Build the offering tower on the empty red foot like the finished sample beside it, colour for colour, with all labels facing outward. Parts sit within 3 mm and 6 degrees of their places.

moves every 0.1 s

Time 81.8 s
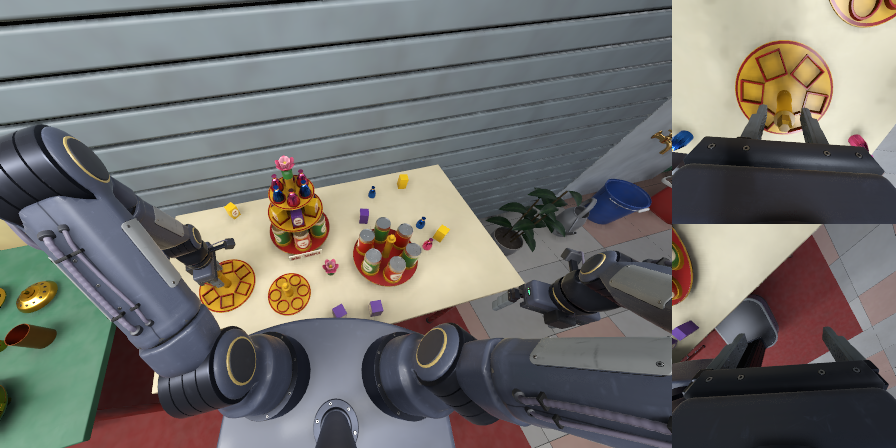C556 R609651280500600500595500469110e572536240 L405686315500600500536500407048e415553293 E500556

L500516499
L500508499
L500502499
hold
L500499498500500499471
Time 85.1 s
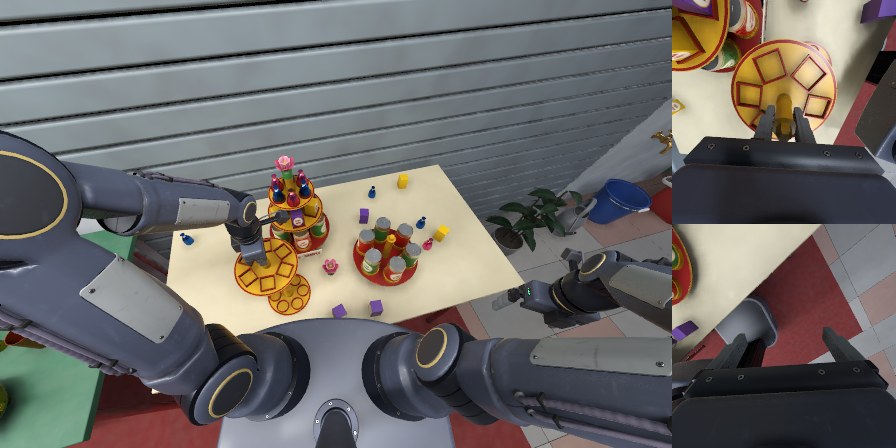C556 R608651280500600500595500469110e572536240 L450656318499600500534501406026e434536271 E500556

L552488500500501499500e522498502
L553490502
L553491505500501500500
L552491509
L552491512500501499500
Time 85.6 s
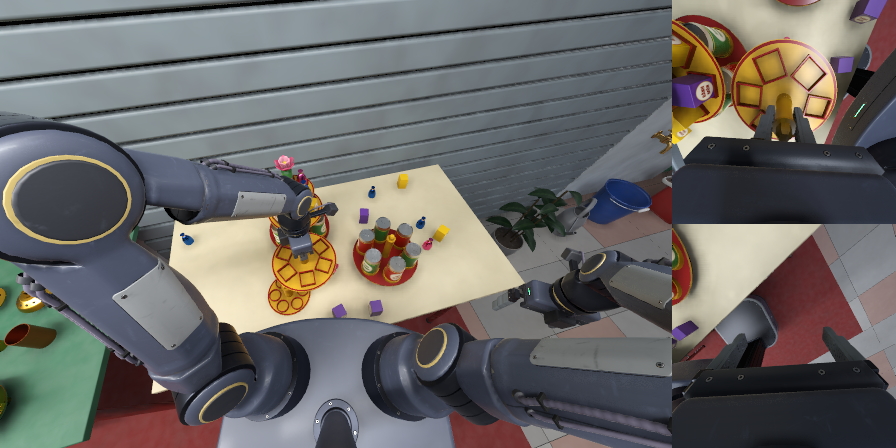C556 R608651280500600500595500469110e572536240 L478650320499600500532500405026e448536275 E500556

L550491514501502499500
L551491515
L552492515
L551492515500501499500
L549492515e534512511
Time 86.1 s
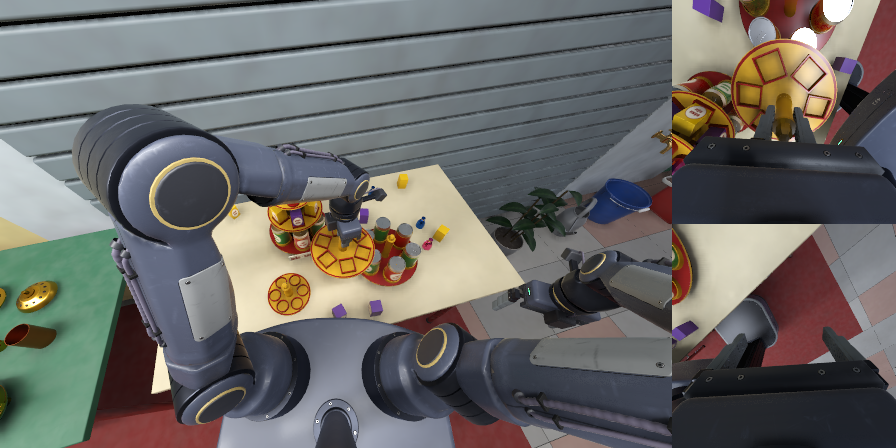C556 R608651280500600500595500469110e571536240 L506646329500600500530500405026e464540282 E500556

L551492516500501500500
L550494516
L550495516501501499500
L547497515501501499500
L539500512
